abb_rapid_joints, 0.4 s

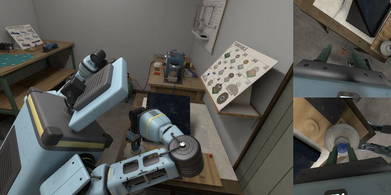R joints 154 35 -106 127 110 -77 165, 390 -115 102, -1 1 -100, -98 -20 1, 29. L joints 122 52 -38 115 93 -115 35, 484 273 280, 38 -19 -90, -42 -91 1, 65. Torso joints 261. Base. Camera 26 -570 756, 58 64 -51, 77 -63 8
T_ROB_R: MoveAbsJ [154.1,34.8,-105.9,127.0,109.8,-76.7,164.9], vmax, fine, tool0;
T_ROB_R: g_MoveTo 28.8;
T_ROB_L: MoveAbsJ [122.0,51.8,-38.4,114.7,93.2,-114.7,34.9], vmax, fine, tool0;
T_ROB_L: g_MoveTo 64.7;
Set_torso [261.3];
Set_base [0.0,0.0,0.0];

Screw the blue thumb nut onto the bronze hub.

T_ROB_R: MoveAbsJ [154.2,34.7,-106.1,127.0,109.6,-77.2,165.2], vmax, fine, tool0;
T_ROB_R: g_MoveTo 43.8;
Set_base [-0.1,0.0,0.0];
